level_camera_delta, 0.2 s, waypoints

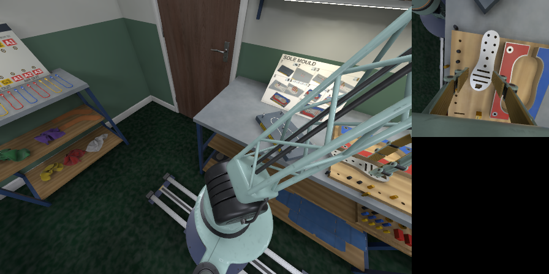R 717 515 274, 0 100 0, 56 0 83, 76. Base. Camera 595, 0 77 63, 100 0 0

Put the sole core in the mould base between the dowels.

R472501530500500500492 B500500500
